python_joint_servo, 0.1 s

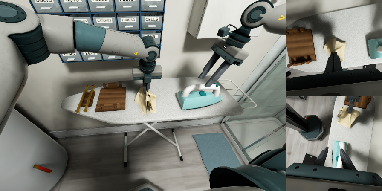R joints -15 107 24 116 -60 80 -48, 454 -431 1097, 5 26 -96, 98 -19 0, 50. L joints 109 -7 -108 87 -81 69 78, 573 -182 995, 20 -5 -98, -23 -97 0, 2. Torso joints 694. Base. Camera 133 -28 1422, 68 -21 -71, -30 -95 0
right.servo_j([-0.256, 1.861, 0.426, 2.026, -1.055, 1.401, -0.842])
right.gripper.move(0.050)
left.servo_j([1.911, -0.122, -1.878, 1.512, -1.414, 1.206, 1.366])
left.gripper.move(0.002)
torso.move(0.694)
base.move(0.000, 0.000, 0.000)

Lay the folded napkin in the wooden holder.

left.servo_j([1.917, -0.105, -1.873, 1.512, -1.407, 1.213, 1.347])
left.gripper.move(0.000)
